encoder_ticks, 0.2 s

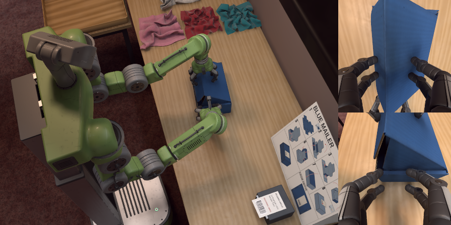R joints -10 -13 60 57 72 -104 57, 522 42 845, 14 66 -73, 98 -19 1, 44, tips 19 -29 147, 18 30 147, -18 30 146, -18 -30 147. L joints -3 0 71 45 59 -146 -130, 558 174 906, 7 0 -100, 98 -20 7, 63, tips 18 39 147, 18 -40 146, -18 -41 146, -18 37 146. Torso joints 659. Base. Camera 192 -796 2398, 9 50 -86, 94 -32 -9
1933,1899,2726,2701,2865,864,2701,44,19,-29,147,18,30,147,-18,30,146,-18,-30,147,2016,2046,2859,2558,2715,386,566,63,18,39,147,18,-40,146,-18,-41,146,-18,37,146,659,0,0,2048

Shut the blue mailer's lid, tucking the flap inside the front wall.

1929,1904,2717,2695,2856,871,2696,45,18,-30,147,18,31,147,-18,30,146,-18,-30,147,2017,2053,2849,2559,2711,394,562,48,18,39,147,18,-36,146,-18,-35,146,-18,37,146,658,0,0,2048
